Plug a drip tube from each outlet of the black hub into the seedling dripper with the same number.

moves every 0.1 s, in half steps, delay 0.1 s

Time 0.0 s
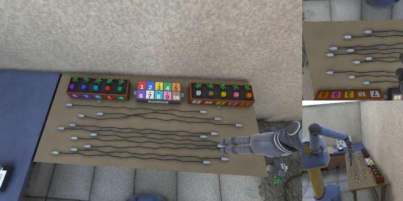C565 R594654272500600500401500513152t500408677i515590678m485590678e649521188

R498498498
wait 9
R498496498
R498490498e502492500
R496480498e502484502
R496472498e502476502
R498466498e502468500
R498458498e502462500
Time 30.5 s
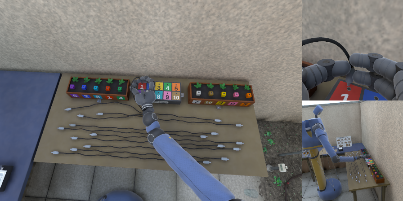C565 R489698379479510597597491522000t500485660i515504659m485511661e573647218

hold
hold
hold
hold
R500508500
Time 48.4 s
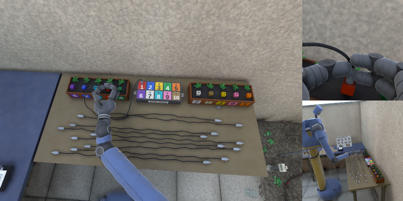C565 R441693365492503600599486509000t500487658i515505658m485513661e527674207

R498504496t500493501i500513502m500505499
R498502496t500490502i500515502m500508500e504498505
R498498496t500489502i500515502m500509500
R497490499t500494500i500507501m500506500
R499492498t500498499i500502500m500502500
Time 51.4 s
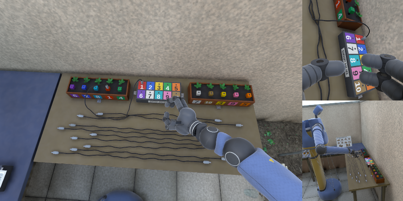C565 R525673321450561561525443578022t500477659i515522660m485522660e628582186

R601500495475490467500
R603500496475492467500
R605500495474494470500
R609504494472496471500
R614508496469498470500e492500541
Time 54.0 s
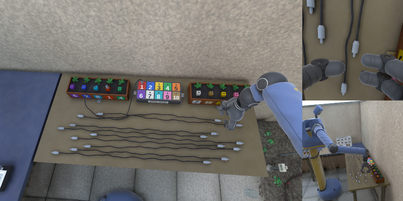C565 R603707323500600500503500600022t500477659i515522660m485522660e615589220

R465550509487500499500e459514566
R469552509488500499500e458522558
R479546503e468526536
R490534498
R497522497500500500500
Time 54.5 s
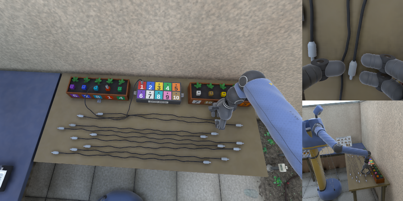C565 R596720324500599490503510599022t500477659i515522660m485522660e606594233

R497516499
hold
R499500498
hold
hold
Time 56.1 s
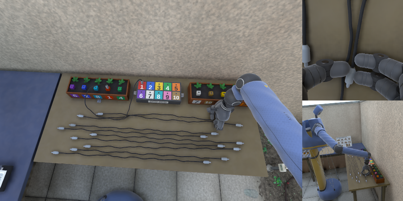C565 R595725324500599490502510599004t500485657i515511658m485512659e604597234

Rt500508496i500496499m500492497
Rt500506497i500498500m500494498
Rt500504498i500499500m500495499
hold
Rt500503499i500500501m500496499
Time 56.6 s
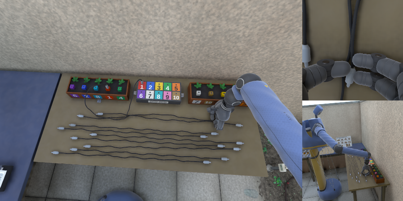C565 R595724324500599490502510599003t500485658i515509658m485512659e604597234

R497492499t500506497i500498499m500494498
R497482497t500511494i500493496m500490495
R498470496t500515491i500490494m500486493
R499456498e512476497
R493438499503502501500i500492496e521456497
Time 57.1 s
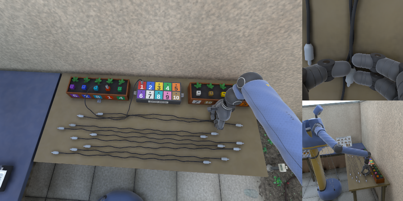C565 R595721324500599490502510599001t500486658i515507658m485512660e606595233

R482420495503502503500t500515491i500492496m500485493
R470410487506506508500
R454410481513512514500
R438414477520518520500
R420422478524522524500
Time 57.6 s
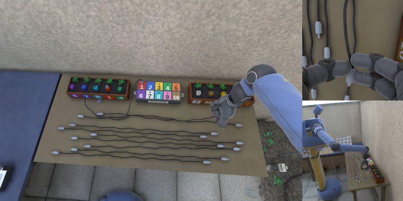C565 R589701322494600497507504600000t500487659i515506658m485512660e615584224

R408440484527524527500
R400456491528524529500
R403470497528524529500
R409480501528524529500
R418488501527522527500
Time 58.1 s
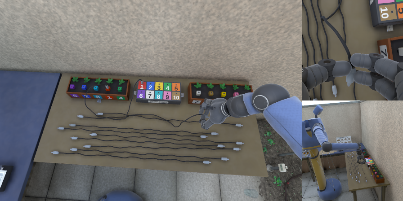C565 R564686320475594524530484594000t500487659i515506658m485512660e626577202

R422492502526520525500
R422494502526520525500
R426496502526520524500
R430498505523520523500
R429500507523520523500
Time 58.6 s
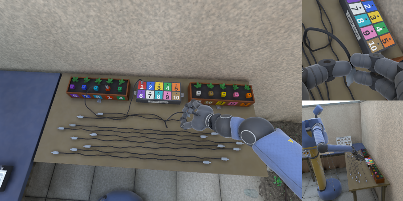C565 R543683321463578550552473581000t500487659i515506658m485512660e628578190

R429502512525520522500e493532490
R430502515526520524500
R431500522526520524500
R429502527525522522500
R430504540528522523500
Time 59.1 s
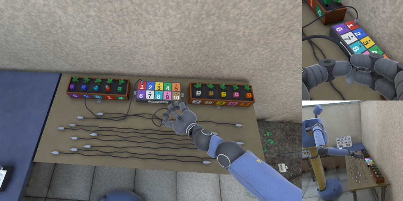C565 R524682326459558571571471564000t500487659i515506658m485512660e625589189

R432506554528524525500
R440508568528526525500
R450510581528526525500e421624530
R458510593528524525500
R470512605527524521500
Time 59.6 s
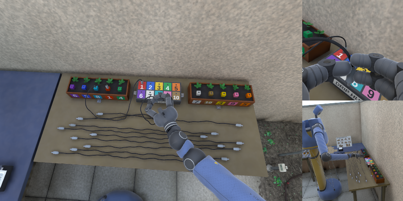C565 R508683343466530589588477541000t500487659i515506658m485512660e610618194

R478518610524522520500e395608549
R482524608518518516500e400584557
R483534599510512509500e410564559
R489544568505506502500e432544543
R494552536e452530525
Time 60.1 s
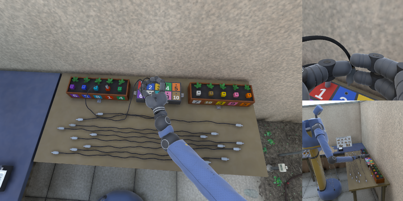C565 R502688373478508597596486523000t500487659i515506658m485512660e585642208

R498546514500502500500e466522513
R498536505e476516506
R498520501e488510503
R499506498e496504502
hold
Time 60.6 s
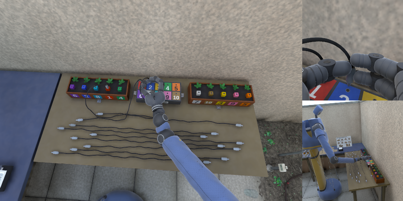C565 R502698378479507597597486522000t500487659i515505658m485512660e577648212

hold
hold
hold
hold
hold
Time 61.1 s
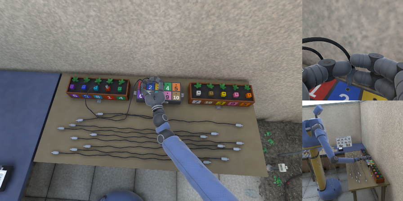C565 R502699378479508597597486522000t500487659i515505658m485512660e577648212

R498496496
hold
hold
hold
hold
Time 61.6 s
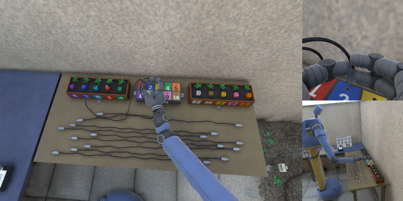C565 R502698378479508597597486522000t500487659i515505658m485512660e577648211

hold
hold
hold
R498506501496502502500
R500514504492502501500
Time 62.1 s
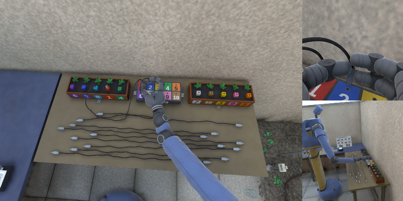C565 R502698378479508597597486522000t500487659i515505658m485512660e577648211

R498514505494502501500
R497508503
R497504503
R497502503
R498504501
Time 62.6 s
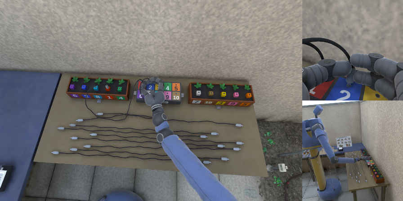C565 R502702380480511597597488521000t500487659i515505658m485512660e575648212

R497506499
R498506496
R498508496
hold
hold
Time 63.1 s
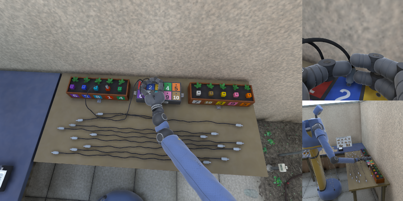C565 R502703380480511597597488521000t500487659i515505658m485512660e575649212

R497502499
hold
R497504497
R498510496
R498518496
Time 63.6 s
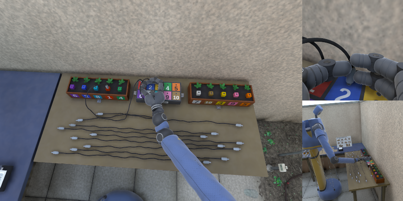C565 R502703380480511597597488521000t500487659i515505658m485512660e574649212

R498524495e491504504
R498530495
hold
R498522496
hold
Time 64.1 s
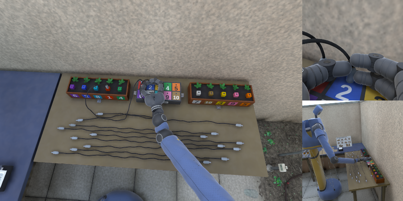C565 R502705380480511597597488521000t500487659i515505658m485512660e573650213

hold
R499516498t500513491i500495496m500486493
R499510498t500504496i500503500m500495497
R498506496t500494500i500513502m500506499
R497502497t500490501i500516503m500509500
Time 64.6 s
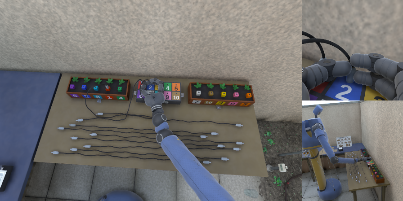C565 R502705380480511597597488521000t500486659i515506657m485512660e574649213

R497498499t500490501i500515502m500510500
R497488499t500494500i500507501m500506501
R498490496t500498499i500502500m500502500
R499492494t500500499
R502490479t500501500
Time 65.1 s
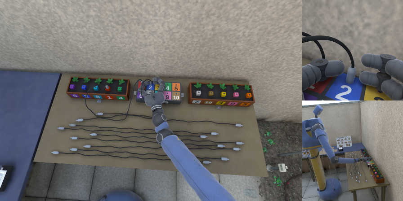C565 R502705380480511597597488521023t500476659i515522660m485522660e574649213

R506484460
R509474437e544482461
R515464419501496497500e560472447
R520452411503484488500e569468424
R522448405504472479500e583448420
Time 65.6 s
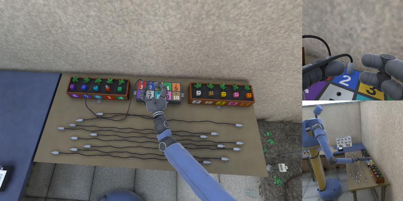C565 R505699367480512597597487522022t500477659i515522660m485522660e584645203

R521442403508464473500e586434423
R521440410510460469500e581430425
R515440415514456468500e582412449
R512436418517452464500
R495438428522448460500
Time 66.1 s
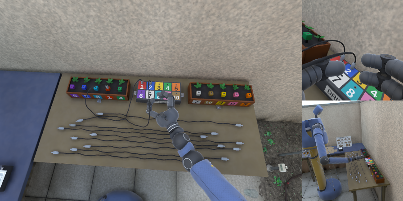C565 R509684341454514588579461548022t500477659i515522660m485522660e606627184

R458452444525444458500
R424470461530442459500
R411480476532442458500
R411488487532442460500
R414492492535444461500
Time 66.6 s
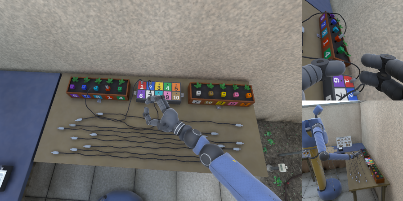C565 R496674327424520561528425560022t500477659i515522660m485522660e617609190

R415494496536446462500e479488592
R419496499537446464500e474484599
R419496501537446466500
R419496499537446466500
R419498501537446466500e453490606
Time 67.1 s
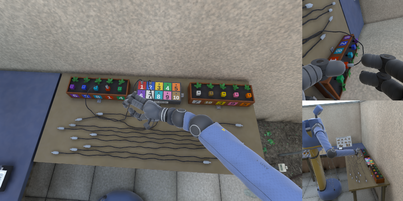C565 R474673325410533529475408529022t500477659i515522660m485522660e610606213

R418496501539446465500
R415498500539444465500
R414498503539444465500
R413498501539444465500
R412500499539444465500
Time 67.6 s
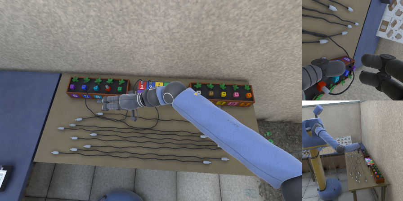C565 R451674324417555502446420474022t500477659i515522660m485522660e595601243

R410500500539442465500
R408502499537444464500e388444623
R405506498535444465500e375442618
R409510496533446466500e367440609
R411510496529450467500e361442596
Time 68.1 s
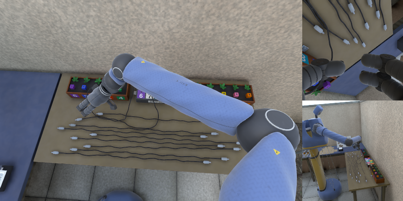C565 R428677324441580488455455423022t500477659i515522660m485522660e567589276

R413514497525454467500e353454582
R417522495523456468500e347462569
R421534495522458471500e346468557
R426544495522460471500e349470545
R439564496519462470500
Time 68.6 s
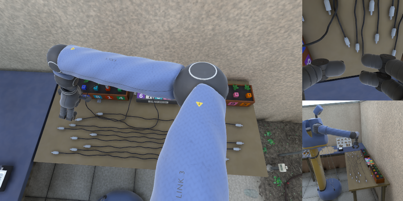C565 R406683323472596490487486402022t500477659i515522660m485522660e528577296

R452586495519464468500
R465590496515470474500e366504509
R477580497511480480500e402506500
R490550498506490489500
R496520495
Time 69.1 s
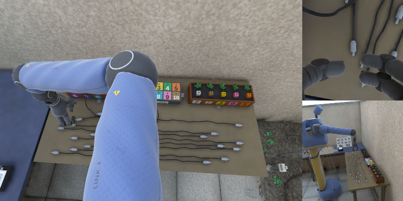C565 R395705324499600499515500401022t500477659i515522660m485522660e492576301

hold
hold
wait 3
R499500498
hold
R499500498
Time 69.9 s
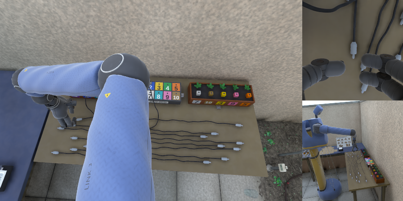C565 R395707323500600500517500401022t500477659i515522660m485522660e489577301

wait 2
R511518500500492500500
R525538502500486500500
R529552502500484500500
R525554502501486502500
R513546501501492502500
